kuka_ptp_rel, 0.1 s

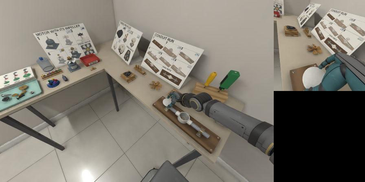R joints 27 35 80 111 -43 24 44, 384 361 83, -24 34 -91, 82 58 1, 37, tips 13 4 105, 13 71 105, 5 38 53. Torso joints 463. Base. Head 47 48. Camera -6 217 584, 46 49 -74, 73 -69 0

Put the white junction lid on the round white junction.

PTP_REL {A1 5.52, A2 2.91, A3 3.19, A4 1.72, A5 -0.05, A6 1.96, A7 -3.58}
GRIP(21.5)
